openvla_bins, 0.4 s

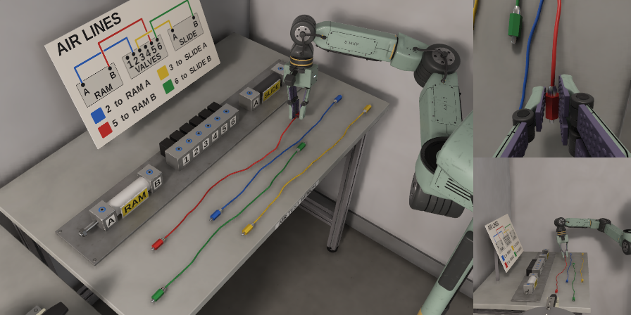R 181 -134 1524, 0 86 52, -86 -26 44, 13. Base. Camera 1879, 0 -69 -72

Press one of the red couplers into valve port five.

107 118 93 47 128 150 0 128 128 128
